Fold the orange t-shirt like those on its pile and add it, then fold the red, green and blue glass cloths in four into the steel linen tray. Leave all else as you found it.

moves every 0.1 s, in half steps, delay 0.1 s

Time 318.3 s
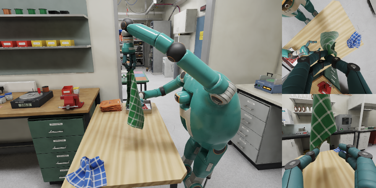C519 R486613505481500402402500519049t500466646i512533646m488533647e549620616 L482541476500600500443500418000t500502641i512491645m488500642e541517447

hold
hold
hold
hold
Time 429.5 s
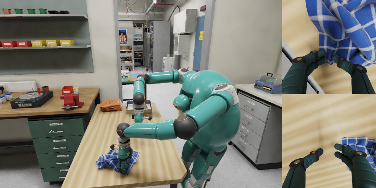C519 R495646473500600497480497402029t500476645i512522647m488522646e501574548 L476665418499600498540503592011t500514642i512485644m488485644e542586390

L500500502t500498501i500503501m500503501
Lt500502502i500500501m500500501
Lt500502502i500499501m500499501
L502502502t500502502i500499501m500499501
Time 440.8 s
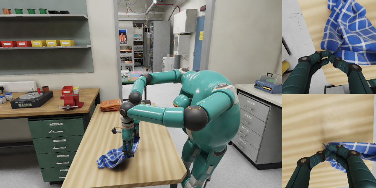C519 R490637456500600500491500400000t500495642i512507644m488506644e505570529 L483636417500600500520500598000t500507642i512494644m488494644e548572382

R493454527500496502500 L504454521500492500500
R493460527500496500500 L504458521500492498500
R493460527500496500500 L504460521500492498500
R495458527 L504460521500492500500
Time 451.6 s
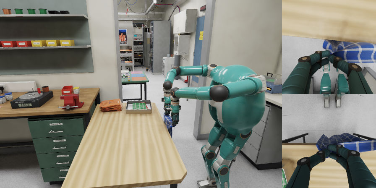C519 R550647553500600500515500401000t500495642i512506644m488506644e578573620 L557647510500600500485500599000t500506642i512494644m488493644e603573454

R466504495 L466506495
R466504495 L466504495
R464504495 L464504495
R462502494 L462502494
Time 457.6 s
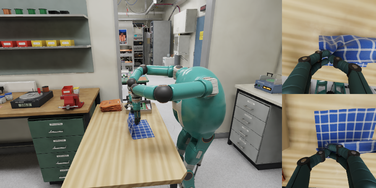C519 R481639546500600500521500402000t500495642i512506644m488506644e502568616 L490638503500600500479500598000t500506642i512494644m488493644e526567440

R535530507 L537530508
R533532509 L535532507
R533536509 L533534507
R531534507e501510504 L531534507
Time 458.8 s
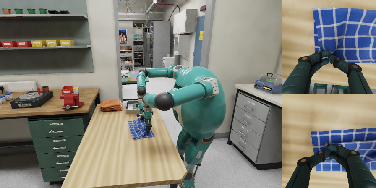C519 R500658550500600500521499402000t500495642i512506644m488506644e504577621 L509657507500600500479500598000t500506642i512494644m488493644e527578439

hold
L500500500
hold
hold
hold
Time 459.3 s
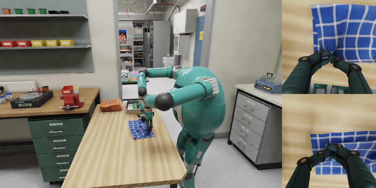C519 R501659550500600500521499402000t500495642i512506644m488506644e504577621 L510658508500600500479500598000t500506642i512494644m488493644e527578439

R500500502
L502500500
hold
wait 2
R504504501 L504506499
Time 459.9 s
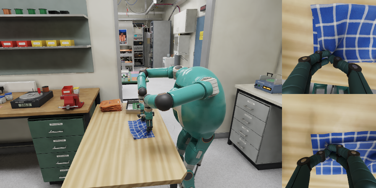C519 R501659550500600499521499402000t500495642i512506644m488506644e504577621 L510658508500600500479500598000t500506642i512494644m488493644e527578439

R508508501 L506510499
R510512500 L510512500
R510514500 L512514502
R512516500 L514516502
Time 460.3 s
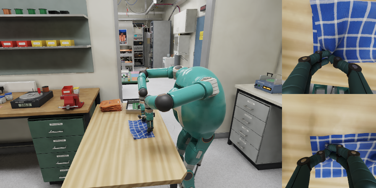C519 R503661550500600499521499402000t500495642i512506644m488506644e504578621 L512660507500600500479500598000t500506642i512495644m488493644e527579439

R512516500 L512516502
R510514500 L512514500
R508512501 L510510500t500479487i500517491m500518491
R506506503t500516491i500487494m500486494 L505506497t500484491i500512494m500513494
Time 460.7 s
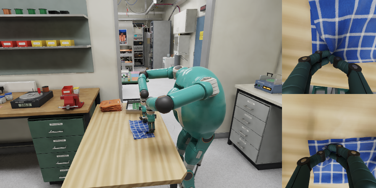C519 R505664550500600500521499402000t500495642i512506644m488506644e504581621 L514663508500600500479500598000t500506642i512494644m488493644e528581439

R501502504t500501499i500499499m500499499 L503502494t500487494i500510496m500511496
R497500506t500491503i500507502m500507502 L501500492t500492497i500506498m500507498
R497500508t500488503i500509502m500510502 L501500492t500502501i500497501m500498500
R499500508t500487503i500511502m500512502 L501500492t500511502i500489502m500491501
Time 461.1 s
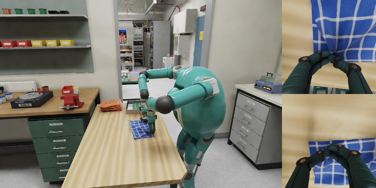C519 R505665551500600499521499402000t500493643i512509645m488508645e505581622 L515663507500600500479500598000t500506643i512494644m488493645e528581438

R499500508t500493501i500507501m500507501 L501500494t500510503i500491502m500492502
R499500506t500495500i500506500m500505500 L501500494t500512502i500488501m500489501
R499500506t500496500i500504500m500504500 L501500494t500505501i500495501m500494501
R499500506t500495500i500505500m500505500 L501500492t500507500i500493500m500492500
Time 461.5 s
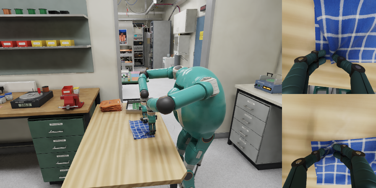C519 R505665553500600499521499402022t500480645i512519646m488519646e505581623 L515664505500600500479500598018t500518646i512483646m488483646e529581437

R499500508t500496500i500504500m500504500 L501500492t500504500i500496500m500496500
R499500508t500495500i500505500m500505500 L501500494t500507500i500493500m500493500
R497500506 L501500494
R497500504
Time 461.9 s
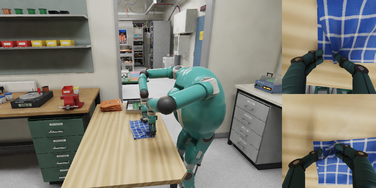C519 R505665554500600499521499402033t500474645i512524646m488524647e506580624 L515664504500600500479500598031t500525646i512476647m488476647e530581436

hold
hold
hold
R500488500 L496488499
R502476500i500499500m500499500 L494474499m500501500
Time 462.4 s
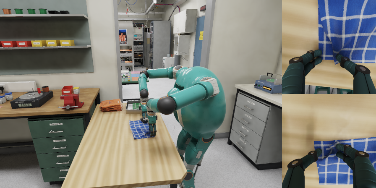C519 R504664554500600500521499402036t500473645i512526647m488526647e506580625 L515663503500600500479500598036t500527646i512474647m488474647e530581435

R500464500 L490462498t500499500
R500458500 L490458498
R500454500 L488456500
R500456500 L486456498i500501500
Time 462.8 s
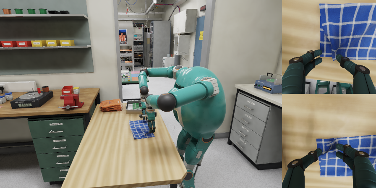C519 R504656554500600499521499402035t500473645i512525646m488525647e506576626 L513655503500600500479500598035t500526646i512474647m488475647e530577434

R500462500t500501500 L488464498
R500470500 L492470499
R500484500 L496484499
hold
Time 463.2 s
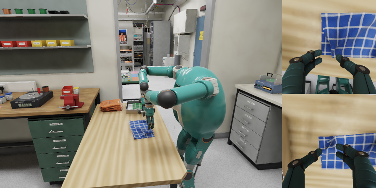C519 R504649554500600499521499402034t500474645i512525646m488525647e506572627 L511648503500600500479500598034t500526646i512475647m488475647e530572434

R500500500
hold
R500500498 L496500501
R501500492 L481500503
R504500484500500502500e494496485 L465500507500500498500e489494517
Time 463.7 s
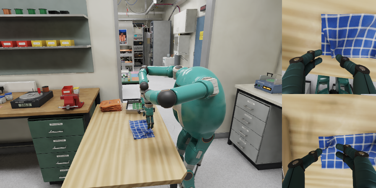C519 R504649554500600500521499402034t500474645i512525646m488525647e506571627 L511648503500600500479500598034t500526646i512475647m488475647e530571434

R505502481e493496483 L456502509
R505502481498500502500 L456502509498500498500
R505504481498500502500 L460504510
R505504479498500502500 L462504512
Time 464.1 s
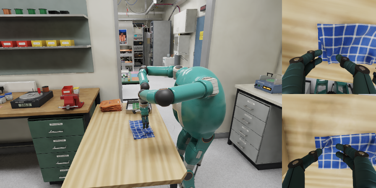C519 R505649550499600499521499402034t500474645i512525646m488525647e505571624 L502648505502600499479501598034t500526646i512475647m488475647e528571438

R503504478498500502500 L463504515500500498500
R503504478498500502500 L465504515498500498500
R505504479 L467504517
R506506477498500502500 L471504518498500500500
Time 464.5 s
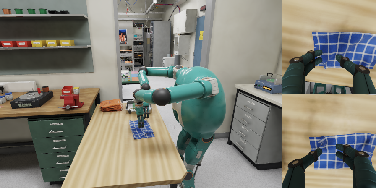C519 R506650545498600497521498402034t500474645i512525646m488525647e503572620 L494649508504600498479502598034t500526646i512475647m488475647e525573444

R506506475 L473506520
R506508473 L474508524
R507510471 L473510528
R507512469 L473512530
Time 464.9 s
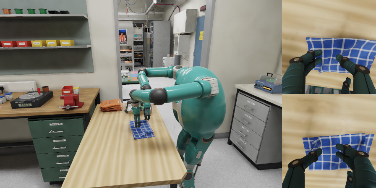C519 R508652540497600496521497402034t500474645i512525646m488525647e502574615 L488650512504600498479503598034t500526646i512475647m488475647e522574451

R507514467 L475514533
R507516469 L477516531
R506516473 L480518527
R506516475 L482518526
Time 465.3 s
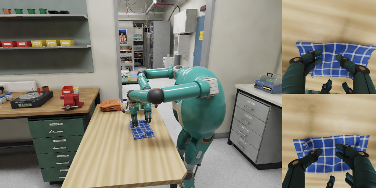C519 R509654534497600497521497402034t500474645i512525646m488525647e501577608 L483653518504600498479503598034t500526646i512475647m488475647e520577459

R505518481 L487518520
R502518488 L492516513
R501518494 L495516505
R500516500 L498516502
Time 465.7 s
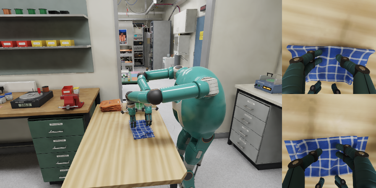C519 R510658529497600496521497402034t500474645i512525646m488525647e500580603 L480657523504600498479503598034t500526646i512475647m488475647e519580465

R500516502 L500518500
R500518500 L502518500
R500518500 L500520498
R500518500 L500520498
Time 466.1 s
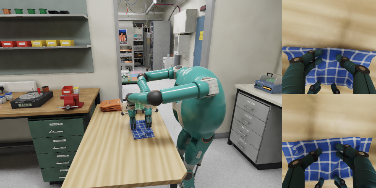C519 R510662530497600496521497402034t500474645i512525646m488525647e501583603 L480661523504600498479503598034t500526646i512475647m488475647e519582466

R500520500 L500520500
R500518500 L500518502
R500512500
L502506500
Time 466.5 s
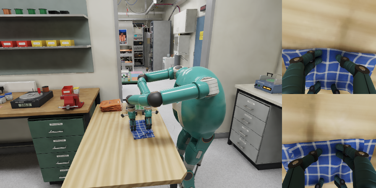C519 R510665530497600496521497402034t500474645i512525646m488525647e501585602 L480664523504600498479503598034t500526645i512475647m488475647e519584467

L500506500500500498500
hold
Rt500500501
Lt500501500
L502506498
L502508498
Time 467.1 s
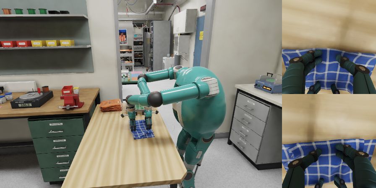C519 R510665529497600497521497402034t500474645i512525646m488525647e501585602 L480664523504600498479503598033t500526645i512475646m488475647e519585467

Rt500507498i500495499m500495499 Lt500494499i500505499m500505499
R498508500t500513496i500490498m500490497 Lt500487497i500510498m500510498
Rt500517494i500487496m500487496 Lt500482494i500514496m500514496
Rt500511497i500491498m500491498 Lt500487496
Rt500503500i500496500m500496500 Lt500495499i500505500m500505499
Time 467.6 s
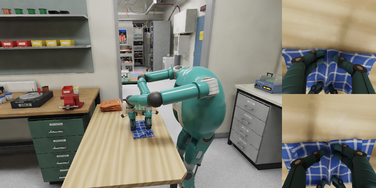C519 R510666529497600496521497402019t500483643i512519645m488518645e501586602 L480665523504600498479503598019t500517643i512481645m488481645e519585467

Rt500497503i500500502m500500502 Lt500502502i500500502m500500501
Ri500501502m500502501 Lt500503503i500498502m500499502
Rt500494502i500504502m500504501 Lt500506503i500496502m500496502
Rt500491503i500507503m500507502 L500504500t500510503i500493502m500493502
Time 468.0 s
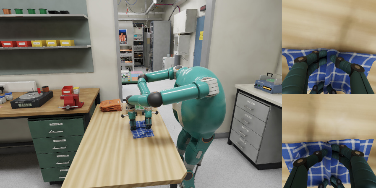C519 R510666529497600496521497402008t500488643i512513644m488513645e501586602 L480665523504600498479503598007t500511642i512487644m488487644e519585467

Rt500491503i500508503m500507502 Lt500510503i500492503m500492502
Rt500491502i500508502 Lt500510503i500492503m500493502
Rt500492503i500508502 Lt500509502i500493502m500494501
Rt500494502i500505502m500499500 Lt500506502i500495502m500498501
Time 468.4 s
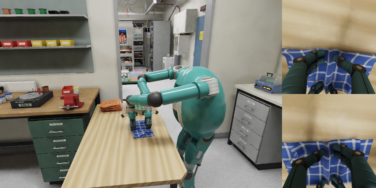C519 R510666529497600496521497402019t500482644i512517646m488520646e501585602 L480664523504600498479503598019t500518644i512483646m488481646e519585467

Rt500499501i500500501
R499508504t500505499i500495499m500495498 Lt500499500i500501500m500502500
Rt500509497i500492498m500492497 Lt500493498i500505499m500505498
Rm500493498 Lt500489497i500508498m500508498
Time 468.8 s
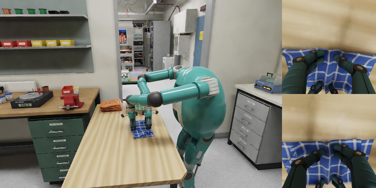C519 R510666529497600496521497402020t500481644i512518646m488519646e501585602 L480664523504600498479503598022t500520645i512481646m488480647e519585467

Rt500504500i500496500m500497500 Lt500492497
Rt500501500m500498500 L500506500t500493498i500506499m500506499
Rt500501500i500498500 Li500504500m500505499
Rt500500501i500499501m500499501 Lt500498501i500502501m500502500
